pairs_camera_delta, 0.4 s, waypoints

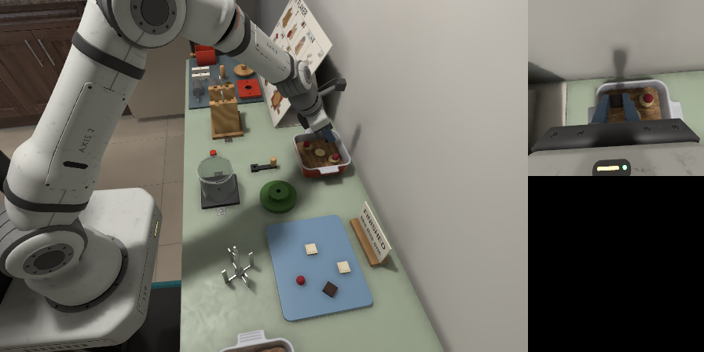R 186 -119 815, 53 46 71, 17 76 -62, 23. Camera 626, -1 -64 -77

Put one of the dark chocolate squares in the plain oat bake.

position x=+0 y=+14 z=+18 grip=-3
